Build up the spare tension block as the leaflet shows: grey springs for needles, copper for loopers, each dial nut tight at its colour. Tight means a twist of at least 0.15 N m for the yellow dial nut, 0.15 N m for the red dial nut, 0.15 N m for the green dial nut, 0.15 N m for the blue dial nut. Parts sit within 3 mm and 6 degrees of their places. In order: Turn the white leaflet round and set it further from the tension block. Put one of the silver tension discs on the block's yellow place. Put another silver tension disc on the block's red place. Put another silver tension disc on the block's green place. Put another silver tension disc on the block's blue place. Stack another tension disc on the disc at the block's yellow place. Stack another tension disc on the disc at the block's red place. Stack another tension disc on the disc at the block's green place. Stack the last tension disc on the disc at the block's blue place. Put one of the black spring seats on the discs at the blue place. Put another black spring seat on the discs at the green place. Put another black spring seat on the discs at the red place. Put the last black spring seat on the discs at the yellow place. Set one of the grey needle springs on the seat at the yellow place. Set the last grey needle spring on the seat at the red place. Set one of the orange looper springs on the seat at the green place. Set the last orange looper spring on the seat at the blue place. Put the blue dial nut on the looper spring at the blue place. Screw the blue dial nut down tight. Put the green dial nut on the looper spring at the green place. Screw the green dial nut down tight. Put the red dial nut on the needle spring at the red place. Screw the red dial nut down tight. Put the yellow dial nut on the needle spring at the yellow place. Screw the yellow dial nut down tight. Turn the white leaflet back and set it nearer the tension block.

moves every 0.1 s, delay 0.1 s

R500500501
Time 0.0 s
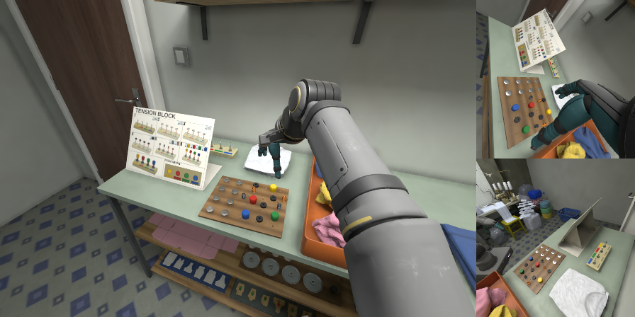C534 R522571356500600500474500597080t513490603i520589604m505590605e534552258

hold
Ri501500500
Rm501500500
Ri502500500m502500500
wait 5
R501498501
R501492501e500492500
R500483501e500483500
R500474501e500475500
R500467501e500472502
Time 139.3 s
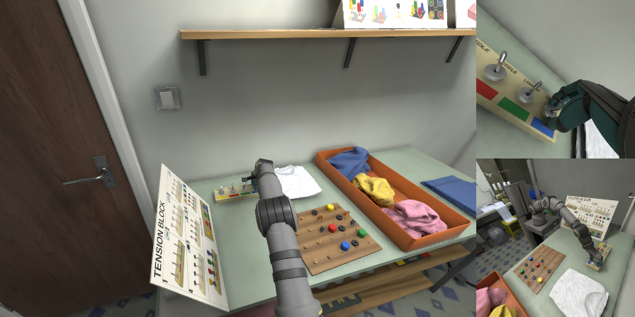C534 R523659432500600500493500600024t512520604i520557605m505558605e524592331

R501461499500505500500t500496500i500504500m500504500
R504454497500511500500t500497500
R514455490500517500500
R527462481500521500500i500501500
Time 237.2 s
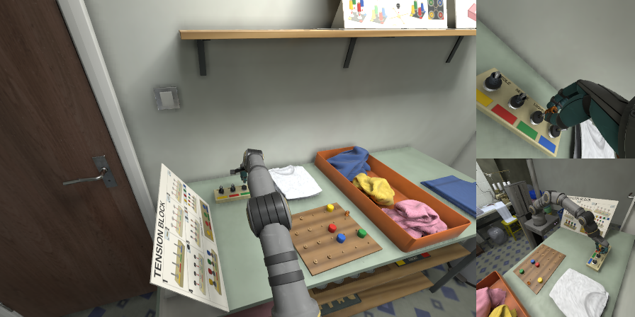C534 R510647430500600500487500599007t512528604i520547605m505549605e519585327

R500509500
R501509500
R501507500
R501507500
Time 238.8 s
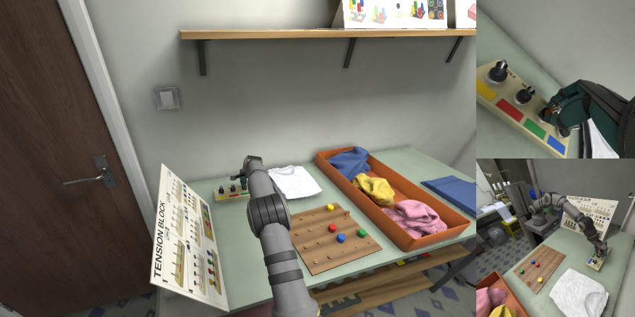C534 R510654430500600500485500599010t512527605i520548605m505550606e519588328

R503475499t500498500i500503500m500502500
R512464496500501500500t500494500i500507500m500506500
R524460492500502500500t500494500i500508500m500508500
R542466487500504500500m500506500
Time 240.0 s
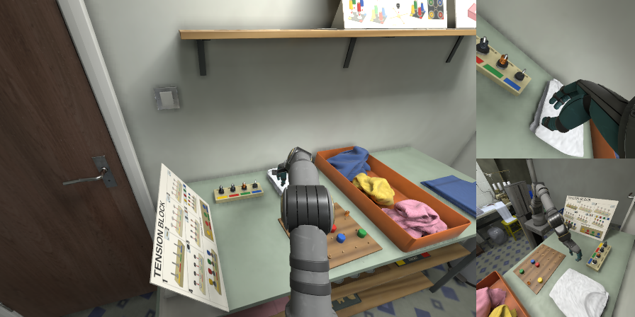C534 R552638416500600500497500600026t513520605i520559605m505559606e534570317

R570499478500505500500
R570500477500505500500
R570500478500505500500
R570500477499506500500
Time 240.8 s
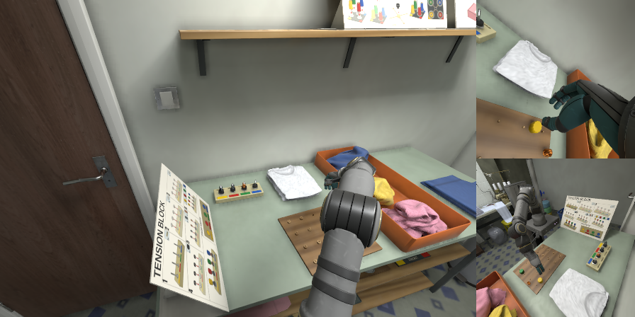C534 R595638401500600500508500600026t513520605i520559605m505559606e552571313

R555519482500505499500
R540529487500504500500
R526534492500503500500
R513532496
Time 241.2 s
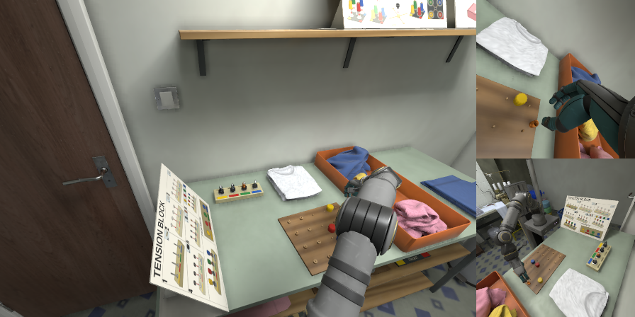C534 R615644394500600500515500599026t513520605i520559605m505559606e561577313

R506526498
R502516499
hold
hold
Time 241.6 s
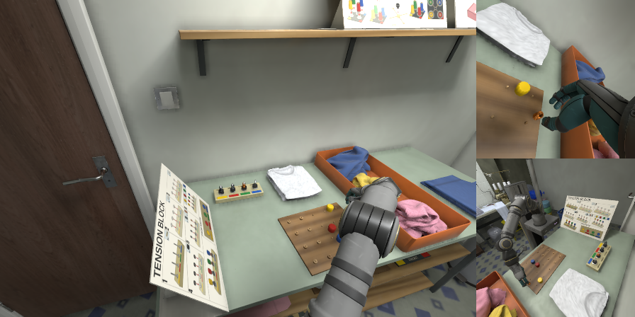C534 R618652393500600500516500599026t513520605i520559605m505559606e564580314

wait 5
R498500501
hold
hold
R500499500
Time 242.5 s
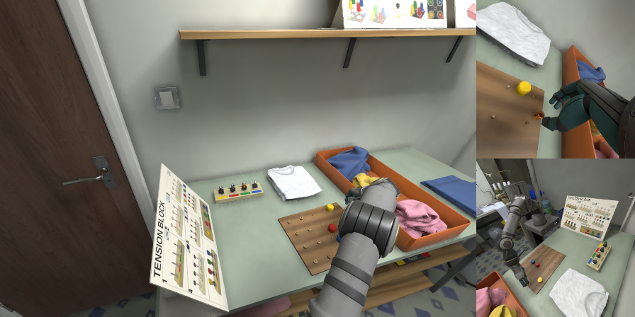C534 R617653394500600500516500599026t513520605i520559605m505559606e564581314

R500499500
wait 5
R500509501
R499518501
R499524501
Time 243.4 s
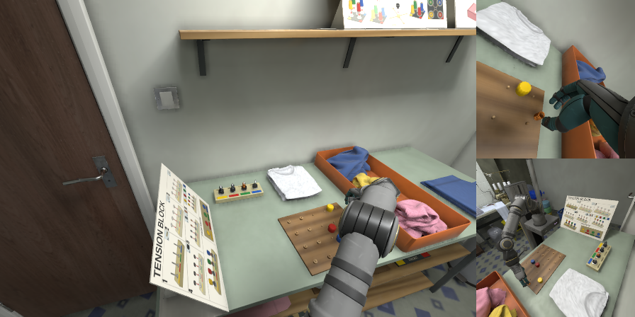C534 R617653394500600500516500599026t513520605i520559605m505559606e564581314

R499524501
R500520501
R500516501
R500510500
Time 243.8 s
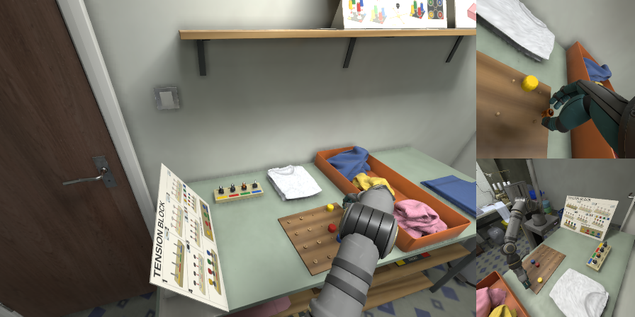C534 R617661394500600500516500599026t513520605i520559605m505559606e566584315

hold
hold
hold
hold
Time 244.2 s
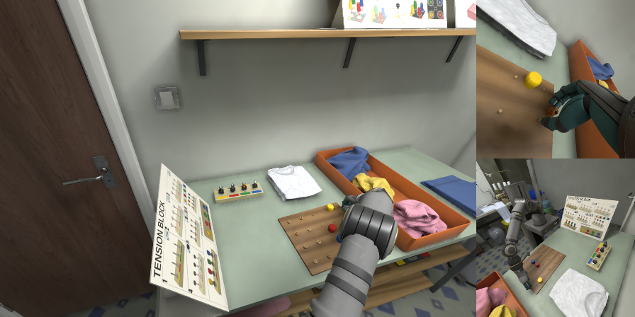C534 R617663394500600500516500599026t513520605i520559605m505559606e566585316

Rt500506500i500496500m500494500
hold
Ri500496500m500494500
Rt500505500i500496500m500494500
Rt500504500i500496500m500494500
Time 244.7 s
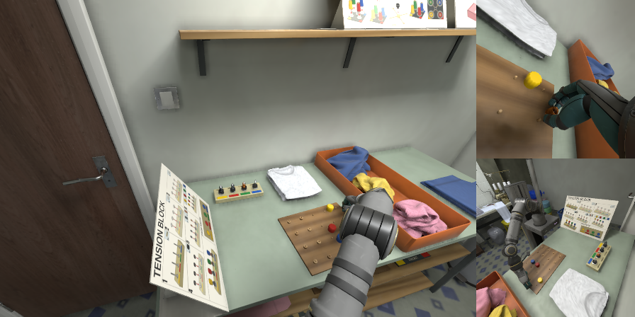C534 R617663394500600500516500599015t513526605i520555605m505552606e566585316

Rt500504500i500496500
Rt500499500i500495500m500499499
Rt500503499i499500500m500497499
Rt500508498i499499499m500495498
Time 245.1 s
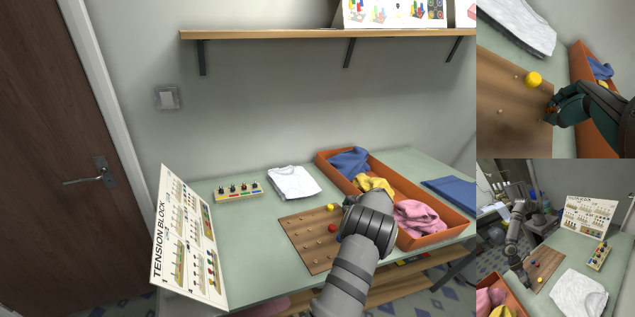C534 R617663394500600500516500599010t513527605i520550605m505549606e566585316

Rt500511497i499498499m500495498
R500496500t500508498i500498499
R500490500i500497499m500495498
R500481500
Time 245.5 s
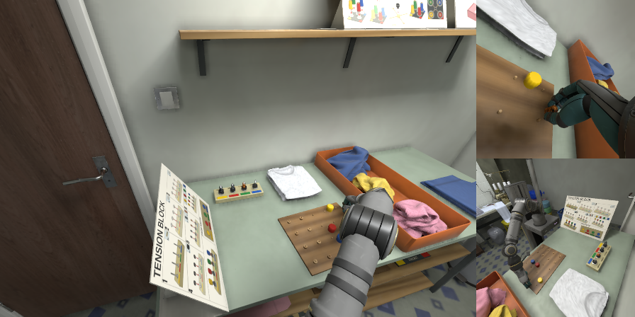C534 R617663394500600500516500599008t513529605i520550605m505549606e566585316

R499471500
R495462502500499500500
R489453505500498500500
R476452509500497500500
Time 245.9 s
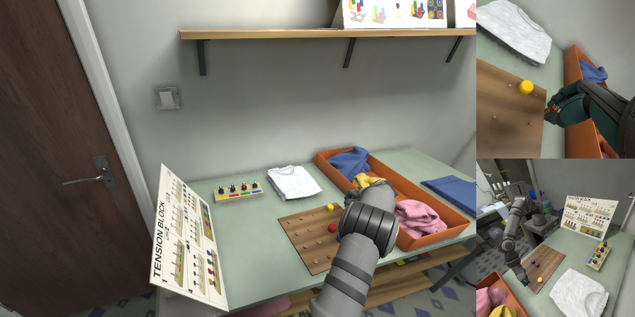C534 R616653394500600500515500599008t513529605i520550605m506549606e565581315

R462456515500497500500e473479499
R449466520500496500500
R440478524500496500500
R435488525500496500500
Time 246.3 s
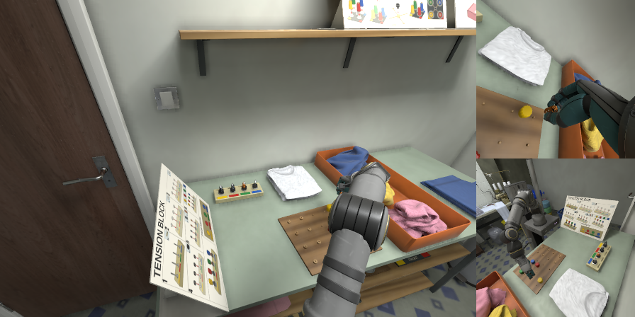C534 R607641398500600500512500599008t513529605i520550605m506549606e557575314

R433495526500496501500t500509497m499494497
R432498527500496501500t499508498m499495498
R432500527499496501500t500509497m499494497
R432500527500496500500t499507498m500495498
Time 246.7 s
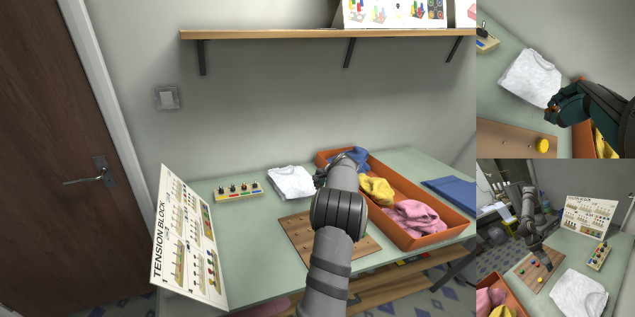C534 R583638408500600500507500600007t513529605i520550605m505548606e548571315

R432499527500496500500
R432499527500496500500
R433500527500496500500
R433500526500496500500
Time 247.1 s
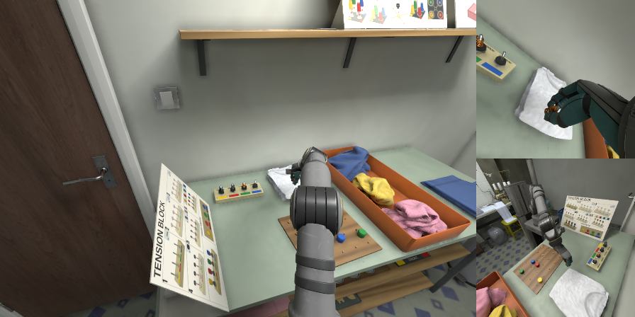C534 R561638417500600500503500600008t513529605i520550605m506549606e539572319

R433500526501496500500
R434499526501496500500
R437500524500496500500
R445502522500497500500
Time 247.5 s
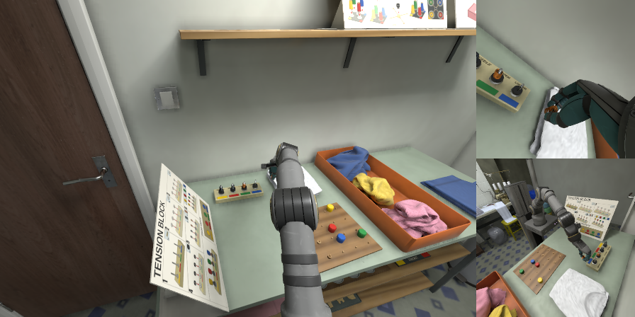C534 R539638426500600500498500600008t513529605i520550605m506549606e530577323

R454506517
R467510513501498500500
R481514508
R491514504
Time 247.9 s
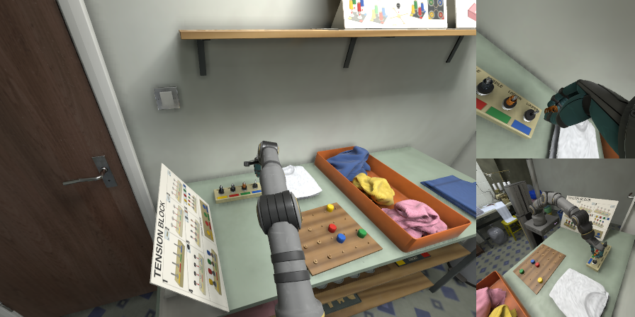C534 R525639431500600500496500600008t513529605i520550605m506549606e524585327

R497509502500500501500
hold
R501501500
hold
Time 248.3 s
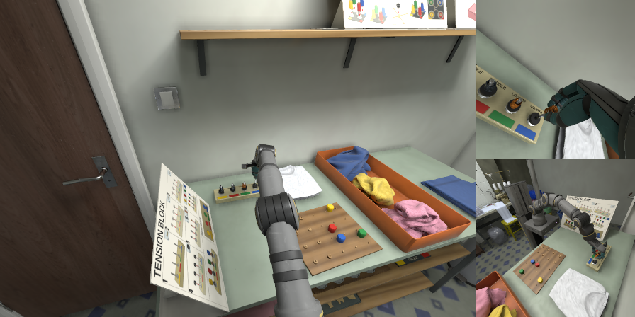C534 R523643433500600500495500600008t513529605i520550605m506549606e524587329

hold
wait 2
R501500499
hold
hold
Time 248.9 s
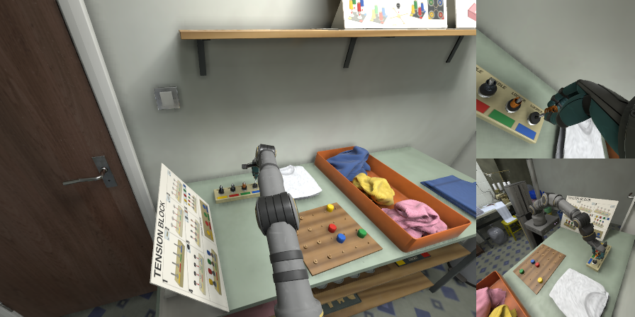C534 R523643432500600500495500600008t513529605i520550605m506549606e524587329

hold
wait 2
Ri500499500
hold
hold
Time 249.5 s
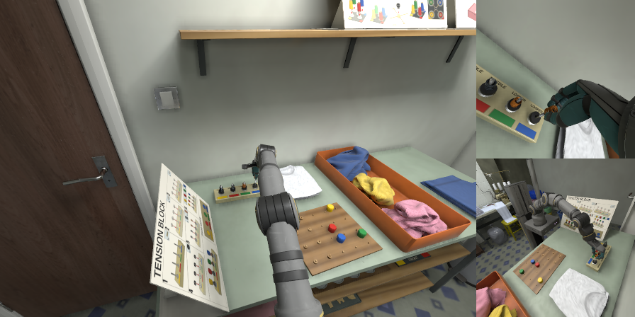C534 R523643432500600500495500600008t513529605i520550605m506549606e524587328

R501501501
R502502501
R502504501
R501505500
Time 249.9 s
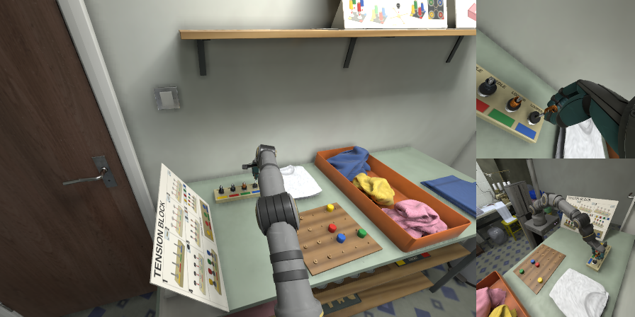C534 R524644432500600500495500600008t513529605i520551605m506549606e524587329

R501505500
R500504500
R500504500
R500504500
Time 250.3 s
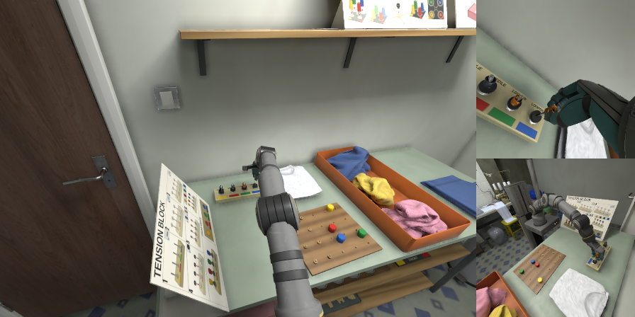C534 R524645433500600500495500600008t513529605i520551605m506549606e524588329

R500505500
R500506500
R501507500
R501509500
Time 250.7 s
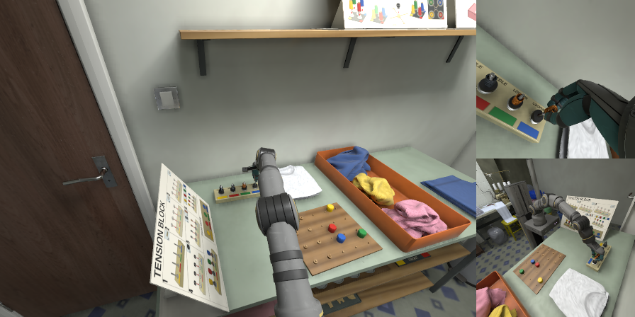C534 R524647433500600500495500600008t513529605i520551605m506549606e524588329

R501509500
R500508500
R500507500
R500507500
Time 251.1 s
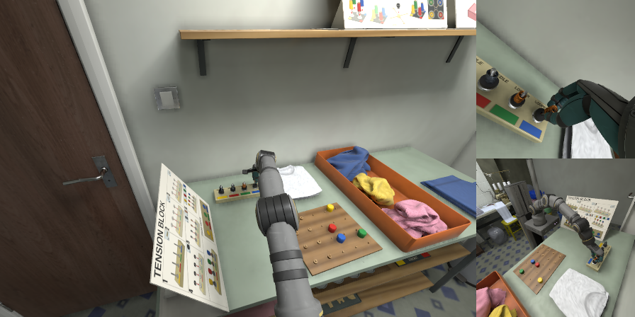C534 R524650433500600500495500600008t513529605i520551605m506549606e524589329

R500509500
R500510500
hold
hold
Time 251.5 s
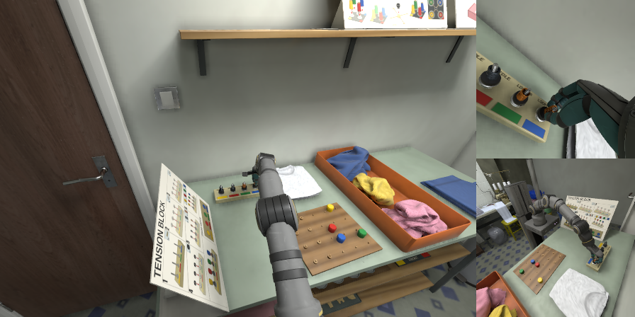C534 R524653433500600500495500600008t513529605i520551605m506549606e524590330

hold
hold
R501500499500499500500t500506498m500496498
Rt500502500i500499500m500499500
R501500500500498500500t500499500i500501500m500501500
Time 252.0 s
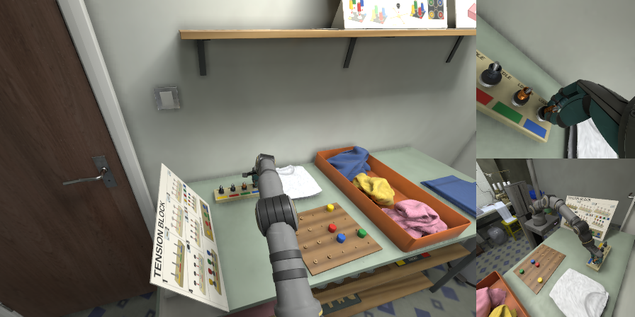C534 R524654432500600500495500600008t513529605i520551605m506549606e524590330

R500497500500498500500t500499500i500502500m500501500
R500488500t500498500i500503500m500502500
R501475499t500498500i500503500m500502500
R508465494500501500500t500495500i500505500m500507500
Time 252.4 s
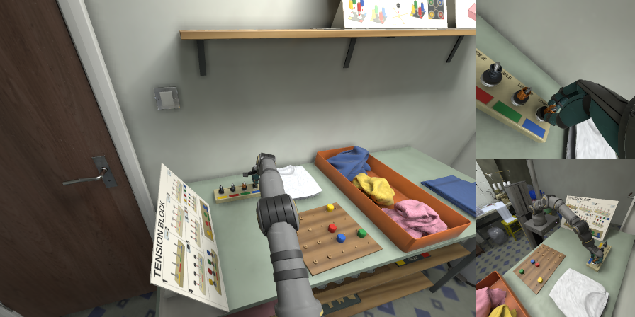C534 R524653432500600500493500600012t513527605i520552605m506551606e524590330

R518461487500504500500t500490500i500510500m500511499
R532466476500506500500t500489500i500510500m500511499
R544475467500508500500i500506500e505458473
R552485460500509500500
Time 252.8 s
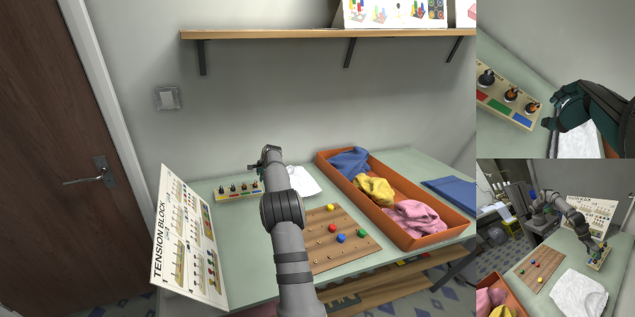C534 R530640428500600500497500600033t513517605i520563605m506562605e525582326

R555493458500510500500
R557497456499510500500
R557499456499510500500
R555500455499509500500
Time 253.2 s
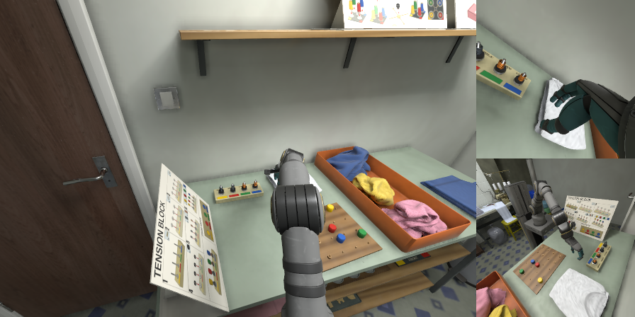C534 R548638414500600501508499600037t513515605i520564605m506564605e529569316

R554500454499509500500
R553500453499509499500
R552500451499509499500
R549500449499509500500
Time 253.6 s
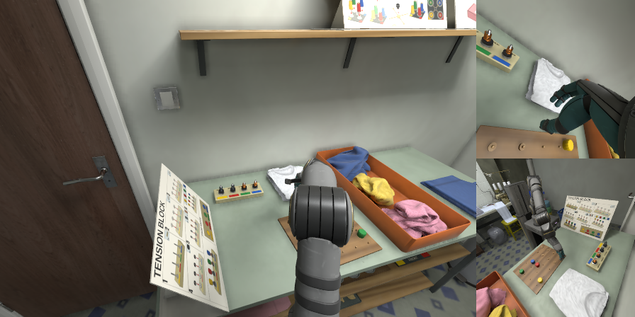C534 R563638401500600501517499599037t513515605i520564605m506564605e534562307

R548500448499510500500
R545500446499510500500
R544500445500510500500
R542501443500509500500
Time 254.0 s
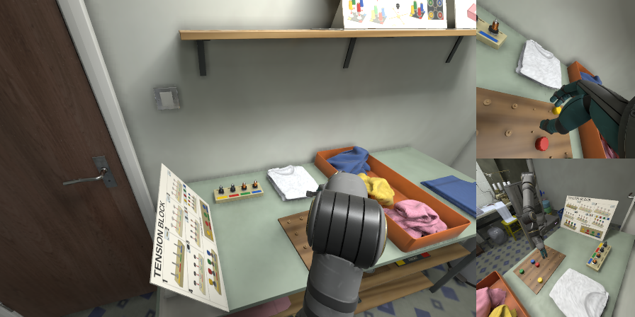C534 R579638384500600500528500596037t513515605i520564605m506564605e538557297

R541503444499509500500
R536511449499509500500
R531521457499508500500
R522529469499507500500
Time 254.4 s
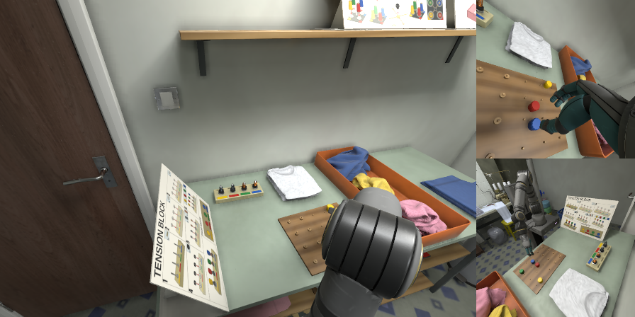C534 R593640363500600500539500592037t513515605i520564605m506564605e540554289

R514533480499505500500
R507531490
R503525496
R501516499
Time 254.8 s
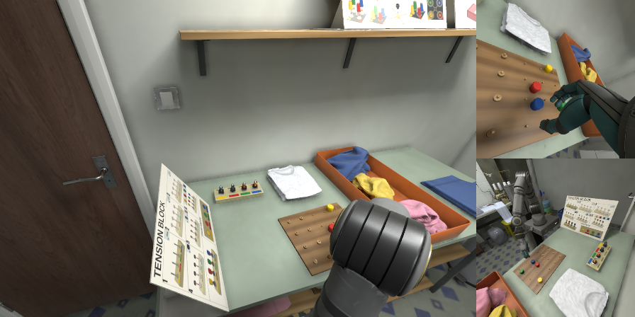C534 R598649357500600500543500590037t513514605i520564605m506564605e543554289

hold
hold
hold
R500500500
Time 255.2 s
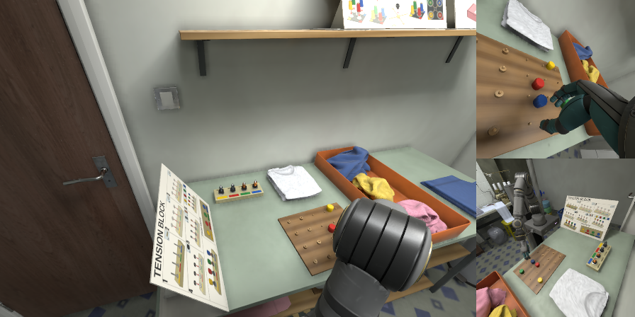C534 R598653356500600500544500590037t513514605i520564605m506564605e545555291

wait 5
R499500502
hold
hold
hold
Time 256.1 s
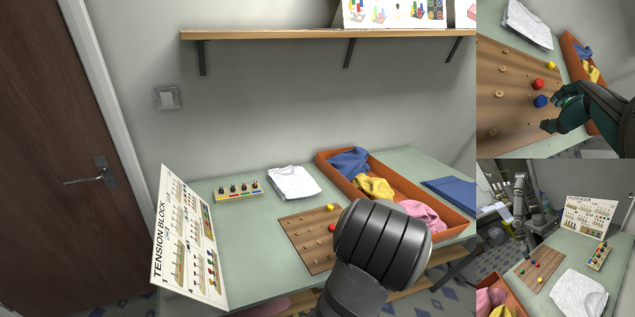C534 R598653356500600500544500590037t513514605i520564605m506564605e545555291

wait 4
R499500510
R499500519
R498500524
R499500522
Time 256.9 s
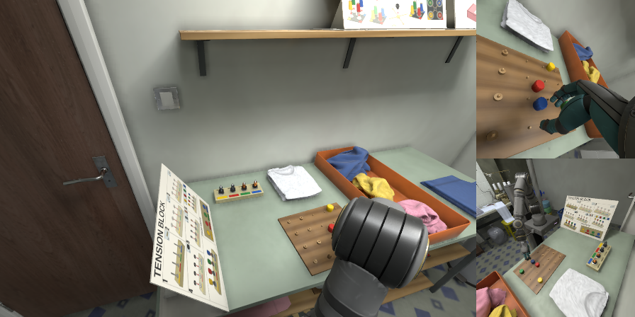C534 R598653358500600500544500590037t513514605i520564605m506564605e545556293

R499500515
hold
hold
hold
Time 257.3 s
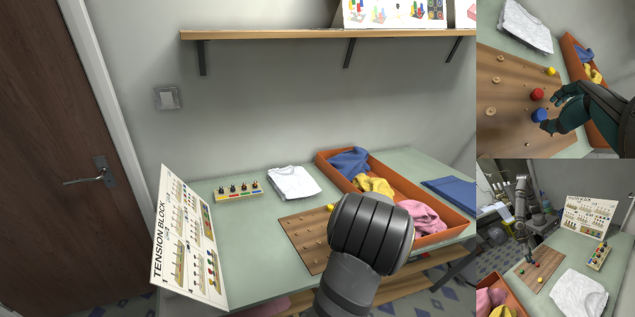C534 R598653364500600499544501590037t513514605i520564605m506564605e546557296

hold
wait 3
R500507501
R500515501
R500520501
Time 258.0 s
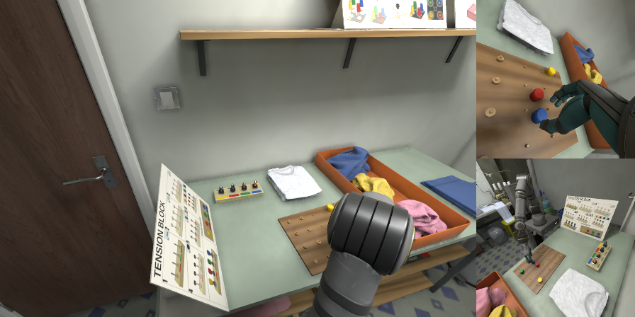C534 R598654365500600500544500590037t513514605i520564605m506564605e546558296

R500521501
R500517500e510506505
R500514500e508505503
Re505503502
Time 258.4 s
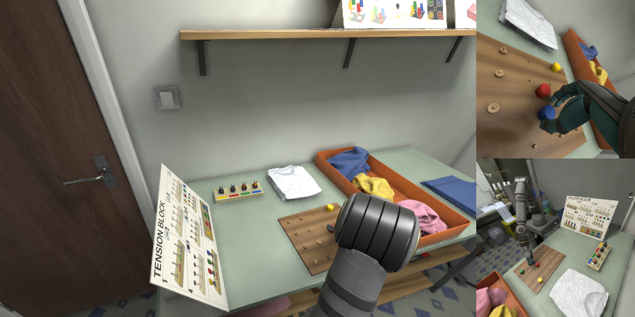C534 R598660365500600500544500590037t513514605i520564605m506564605e550560298

hold
R500501500
hold
hold
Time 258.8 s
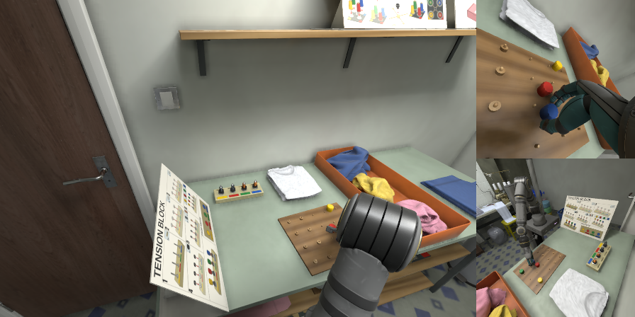C534 R598662365500600500544500590037t513514605i520564605m506564605e551560298

hold
Rt500507500i500495500m500495500
hold
Rt500507500i500495500m500495500
Rt500506500i500495500m500495500
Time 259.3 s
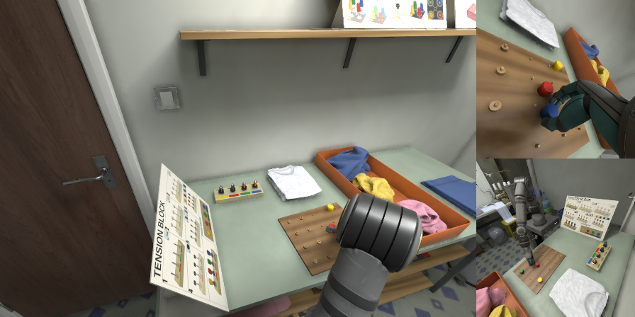C534 R598662365500600500544500590027t513520605i520559605m506560605e551560298

Rt500505500i500495500m500495500
Rt500501499i499499500m500499500
Rt500506498i499498499m499498499
Rt501511497i499496499m499496498
Rt501514496i499494498m500494497
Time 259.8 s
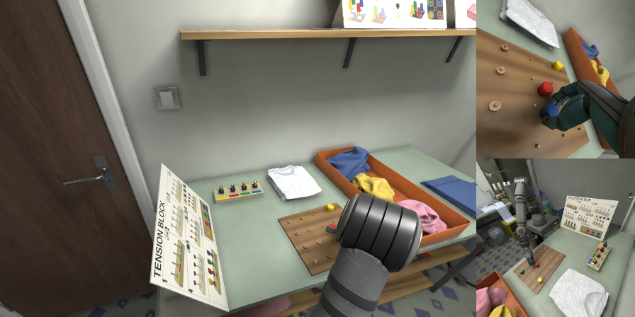C534 R598662365500600500544500590023t513521605i520557606m506558606e551560298

Rt501512497m500494498
R500497501t501512497
R500491501
R499482501t500512497
